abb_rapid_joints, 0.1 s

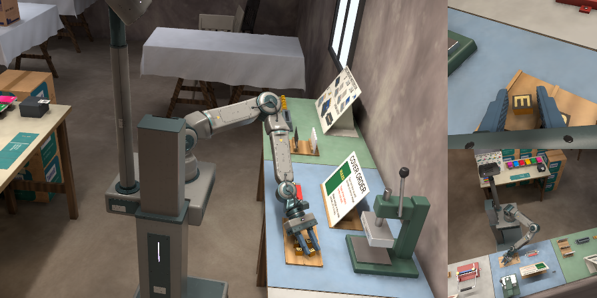R joints 48 79 -52 117 11 -18 -107, -94 -528 35, -63 -51 -58, -63 78 -1, 35. Torso joints 588. Base. Camera -1305 -346 1107, 86 11 -50, 16 -99 6
MoveAbsJ [47.7,78.6,-51.8,116.6,11.3,-17.6,-107.3], vmax, fine, tool0;
g_MoveTo 35.0;
Set_torso [588.1];
Set_base [0.0,0.0,0.0];

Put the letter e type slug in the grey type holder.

Set_base [0.1,0.0,0.0];
